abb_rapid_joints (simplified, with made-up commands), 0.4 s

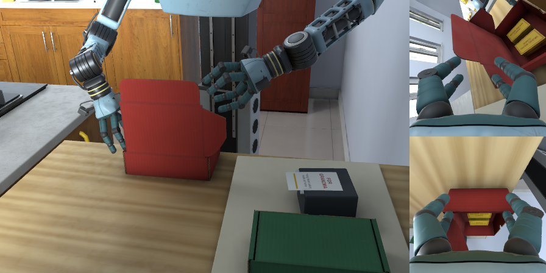R joints 25 21 -38 86 53 -87 -160, 442 -74 75, -10 38 -92, -97 -25 0, 95, tips 18 -56 131, 19 56 131, -19 57 131, -19 -56 131. L joints 11 87 -43 120 159 -20 -73, 436 205 240, 48 -77 -42, -57 10 -82, 56, tips 19 36 131, 19 -36 131, -19 -36 131, -19 36 131. Torso joints 867. Base. Camera 1336 633 616, -80 -41 -44, -44 90 -3
T_ROB_R: MoveAbsJ [25.3,20.7,-38.4,86.4,52.8,-86.8,-160.0], v10, fine, tool0;
T_ROB_R: g_MoveTo 95.4;
T_ROB_R: Set_thumb [18.3,-55.6,130.8];
T_ROB_R: Set_index [18.6,56.0,131.0];
T_ROB_R: Set_middle [-18.6,56.7,130.9];
T_ROB_R: Set_ring [-18.6,-56.4,131.0];
T_ROB_L: MoveAbsJ [10.8,87.2,-43.4,119.7,158.7,-20.0,-73.1], v10, fine, tool0;
T_ROB_L: g_MoveTo 55.8;
T_ROB_L: Set_thumb [18.7,35.6,130.7];
T_ROB_L: Set_index [18.6,-36.3,131.0];
T_ROB_L: Set_middle [-18.6,-35.8,131.2];
T_ROB_L: Set_ring [-18.6,35.5,131.1];
Set_torso [866.6];
Set_base [0.0,0.0,0.0];

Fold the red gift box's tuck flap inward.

T_ROB_R: MoveAbsJ [25.2,20.4,-39.1,85.5,51.8,-86.3,-160.0], v10, fine, tool0;
T_ROB_R: g_MoveTo 95.9;
T_ROB_R: Set_thumb [18.3,-55.8,130.8];
T_ROB_R: Set_index [18.6,56.0,130.5];
T_ROB_R: Set_middle [-18.6,53.9,131.9];
T_ROB_R: Set_ring [-18.6,-55.3,131.8];
T_ROB_L: MoveAbsJ [19.2,81.2,-49.8,121.5,136.5,-15.8,-52.7], v100, fine, tool0;
T_ROB_L: g_MoveTo 55.5;
T_ROB_L: Set_thumb [18.7,35.1,130.7];
T_ROB_L: Set_index [18.6,-36.6,131.1];
T_ROB_L: Set_middle [-18.6,-36.0,131.2];
T_ROB_L: Set_ring [-18.6,35.8,131.1];
Set_base [0.0,-0.1,0.0];
